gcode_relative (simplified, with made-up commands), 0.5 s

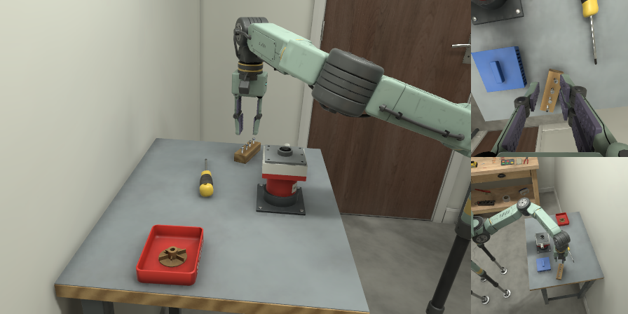R 686 -323 108, -1 1 -100, 95 -31 -1, 32. Base. Camera 820 630 473, -10 -90 -43, -100 9 4

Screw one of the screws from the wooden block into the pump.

G91 G1 X4.9 Y-16.7 Z-25.9 A0.2 B0.0 C-0.8 S14.5
